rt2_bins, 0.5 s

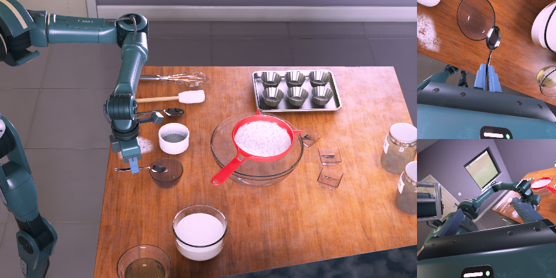R 382 -77 491, -26 96 -7, 91 22 -35, 110. L 482 251 129, 6 6 -100, 85 -53 2, 6. Camera 1490 -530 1442, -50 52 -69, 72 70 1

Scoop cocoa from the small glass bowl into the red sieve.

0 128 128 128 128 128 128 0 123 141 127 105 143 135 255
